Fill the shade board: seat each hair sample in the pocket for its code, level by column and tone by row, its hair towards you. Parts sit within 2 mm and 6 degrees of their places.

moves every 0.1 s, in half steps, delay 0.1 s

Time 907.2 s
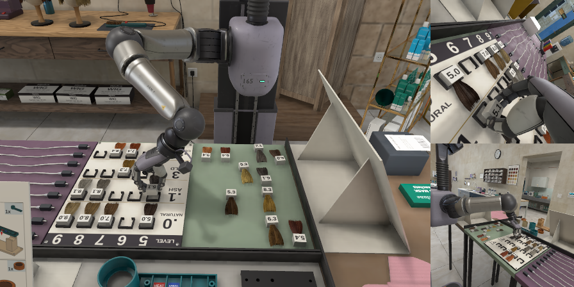C535 R466632389500600501400500501023t512521604i519557605m505557605r492535550e447563445

R502508502
R502516502500502500500
R500522502
R500522500
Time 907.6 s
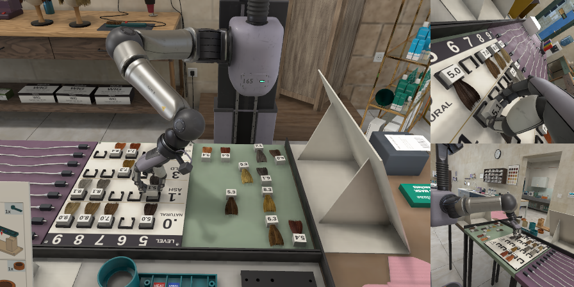C535 R466634389500600501400500501023t512521605i519557605m505556605r492535550e447564445

R502518500
R502514500t501505499i500498500m500498499
R502510502t500502500i500499500m500499500
Rt500499500i500501500m500501500
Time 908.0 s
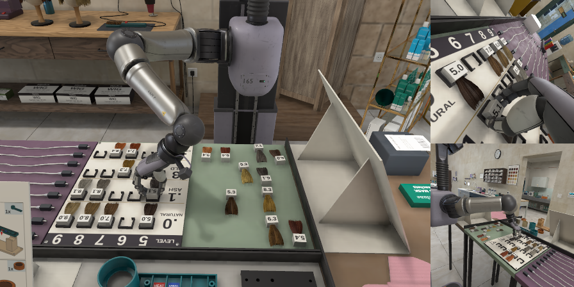C535 R465636389500600501400500502023t512521605i519557605m505557605r492535550e447565444

Rt500498500i500502500m500502500
R502500502t500497500i500504500m500504500
Rt500496500i500505500m500505500
Ri500503500r500499503
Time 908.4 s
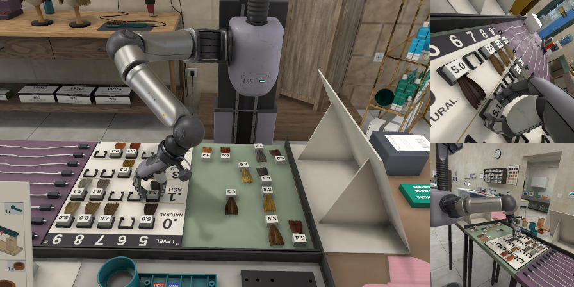C535 R465637389500600501400500502028t512518605i519559605m505560605r492535550e447565444

Ri500502500r500499504
Rt501499500r500499504
Rr500500503
hold
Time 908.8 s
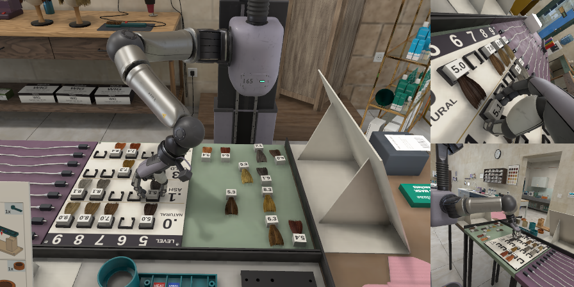C535 R465637389500600501400500502034t512516605i519562605m505562605r492534554e447565444

hold
R502496502
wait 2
R502498502
hold
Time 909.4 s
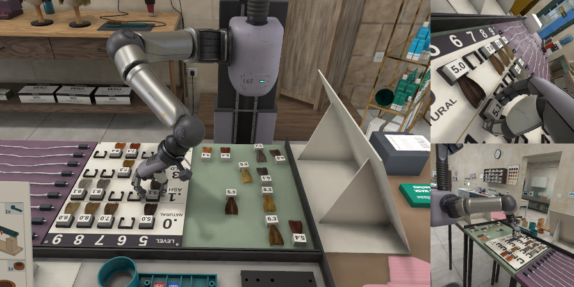C535 R465637389500600501400500502034t513516605i519562605m505562605r492534555e447565444

hold
R502490502
R504480501
R512464502
R528452500500498500500
R557448500e518482487
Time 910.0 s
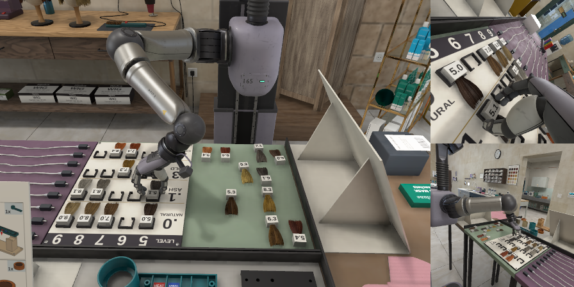C535 R467633389500600501400500502034t513516605i519562605m505562605r492534555e447563445

R585450500500496500500e535482473
R617464502500494500500e561472457
R641478500500492500500e583468446
R658488502498492500500e609460440
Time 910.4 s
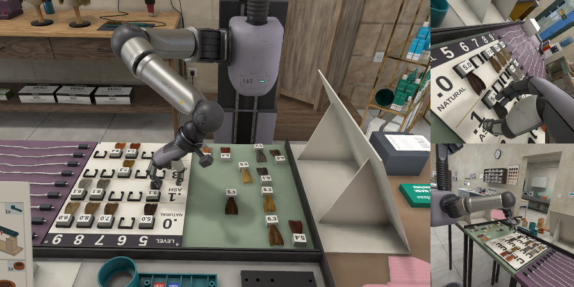C535 R481627389500600501400500499034t513516605i519562605m505562605r492534555e455559439

R662496502498492500500e619468441
R652498503
R632498504500494498500
R602500504e583486474
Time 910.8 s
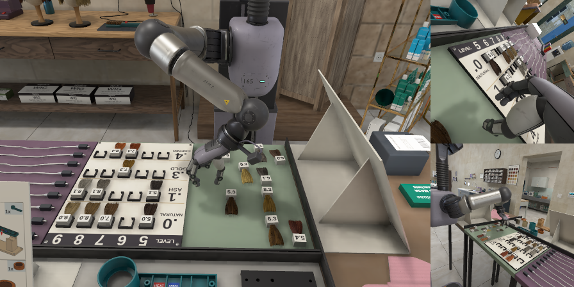C535 R504627389499600500400499495034t513516605i519562605m505562605r492534555e472555431

R571500502500496498500e563484485
R541500502
R520498501
hold
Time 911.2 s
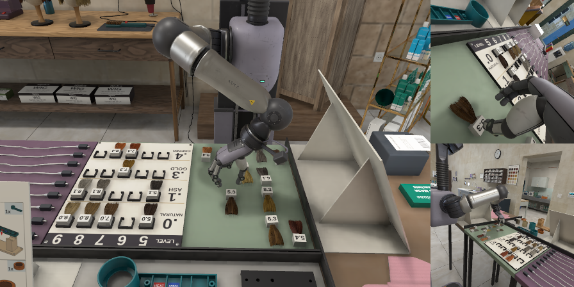C535 R513627389500600500400500494034t513516605i519562605m505562605r492534555e480553429

hold
R502498502
hold
B499501500
B495507500
B486520500
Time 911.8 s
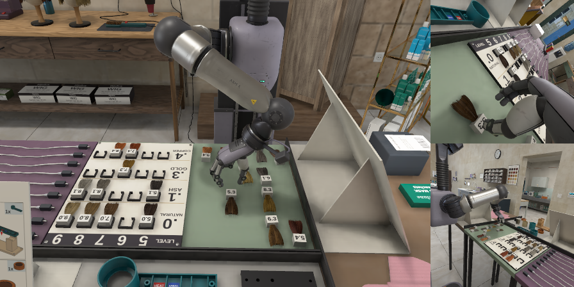C535 R514627389500600500400500494034t513516605i519562605m505562605r492534555e481553430

B477533500
B470543500
B469545500
B471541499
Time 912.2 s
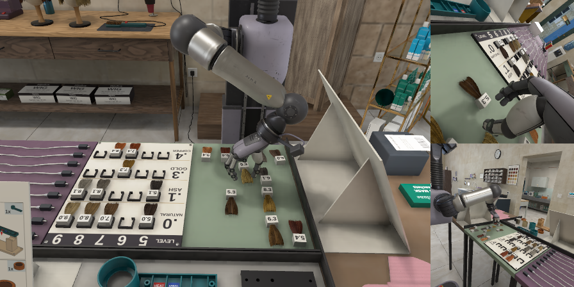C535 R528627399500600500400500494034t513516605i519562605m505562605r492534555e497553440

B478532499
B487518500
hold
hold
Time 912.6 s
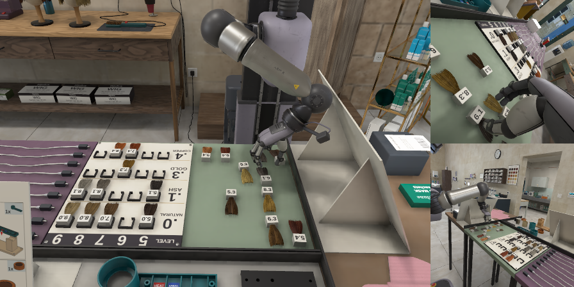C535 R540626408500600500400500494034t513516605i519562605m505562605r492534555e506553447

hold
hold
hold
hold
